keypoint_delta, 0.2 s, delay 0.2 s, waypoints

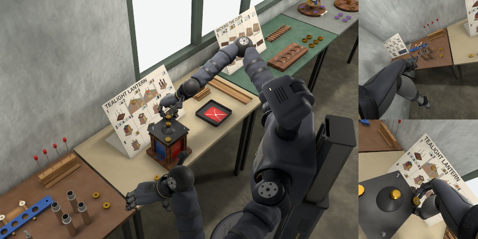R -52 1098 1141, 1 100 1, -94 0 34, 27, tips 15 25 124, 24 67 125, 6 68 125, -10 40 62, -22 40 56. L -94 938 571, 0 100 0, 97 0 -26, 96, tips 15 12 123, 21 -106 124, 4 -106 125, -13 -107 122, -28 -104 102. Base. Camera 1287, 0 70 71, 100 0 0

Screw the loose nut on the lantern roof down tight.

R500501503499500526498500465t500500500i500500501m500500500r500500503l500500502 L499501500 B500500500
